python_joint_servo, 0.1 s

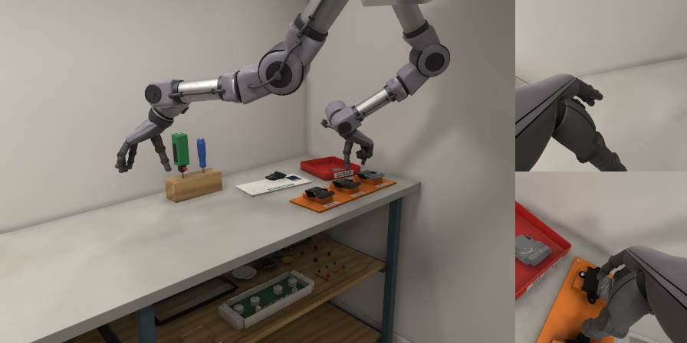R joints -38 16 95 -8 -88 149, 50 -459 884, 0 -2 -100, -77 -64 1, 43, tips 15 7 124, 24 86 125, 5 44 74, -11 40 66, -27 37 59. L joints 29 -15 55 160 49 -169, 623 5 996, 0 0 -100, -100 0 0, 96, tips 15 12 123, 26 -105 124, 5 -106 125, -16 -106 122, -40 -102 103. Torso joints 788. Base. Camera 114 1005 1298, 19 -94 -29, -98 -19 -3
right.servo_j([-0.657, 0.281, 1.655, -0.136, -1.535, 2.605])
right.gripper.move(0.043)
right.move_thumb(0.015, 0.007, 0.124)
right.move_index(0.024, 0.086, 0.125)
right.move_middle(0.005, 0.044, 0.074)
right.move_ring(-0.011, 0.040, 0.066)
right.move_little(-0.027, 0.037, 0.059)
left.servo_j([0.506, -0.262, 0.962, 2.792, 0.848, -2.942])
left.gripper.move(0.096)
left.move_thumb(0.015, 0.012, 0.123)
left.move_index(0.026, -0.105, 0.124)
left.move_middle(0.005, -0.106, 0.125)
left.move_ring(-0.016, -0.106, 0.122)
left.move_little(-0.040, -0.102, 0.103)
torso.move(0.788)
base.move(0.000, 0.000, 0.000)

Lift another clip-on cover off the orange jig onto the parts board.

right.servo_j([-0.664, 0.290, 1.654, -0.126, -1.528, 2.608])
right.move_thumb(0.015, 0.006, 0.124)
right.move_middle(0.005, 0.043, 0.075)
